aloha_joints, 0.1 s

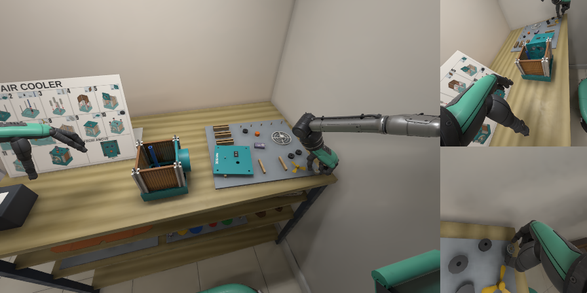R joints 93 59 -123 82 74 -90 151, 419 -485 26, -2 -3 -100, -55 -83 4, 20, tips 15 22 124, 15 71 125, 6 44 74, -10 40 66, -22 39 60. L joints 48 63 -35 87 100 -77 -35, 501 322 192, -13 -11 -98, -64 77 0, 96, tips 15 12 123, 21 -106 124, 4 -106 125, -13 -107 122, -28 -104 102. Torso joints 311. Base. Head -14 41. Camera 108 -20 550, 69 -18 -70, -23 -97 1
[0.846, 1.101, -0.609, 1.511, 1.740, -1.342, -0.610, 1.00, 0.015, 0.012, 0.123, 0.021, -0.106, 0.124, 0.004, -0.106, 0.125, -0.013, -0.107, 0.122, -0.028, -0.104, 0.102, 1.624, 1.025, -2.152, 1.427, 1.289, -1.577, 2.641, 0.21, 0.015, 0.022, 0.124, 0.015, 0.071, 0.125, 0.006, 0.044, 0.074, -0.010, 0.040, 0.066, -0.022, 0.039, 0.060, 0.311, 0.000, 0.000, 0.000, -0.237, 0.719]

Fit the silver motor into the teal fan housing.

[0.846, 1.101, -0.609, 1.512, 1.740, -1.342, -0.609, 1.00, 0.015, 0.012, 0.123, 0.021, -0.106, 0.124, 0.004, -0.106, 0.125, -0.013, -0.107, 0.122, -0.028, -0.104, 0.102, 1.625, 1.026, -2.152, 1.428, 1.289, -1.577, 2.640, 0.13, 0.015, 0.027, 0.124, 0.015, 0.066, 0.125, 0.006, 0.044, 0.074, -0.010, 0.040, 0.066, -0.022, 0.039, 0.060, 0.311, 0.000, 0.000, 0.000, -0.235, 0.719]
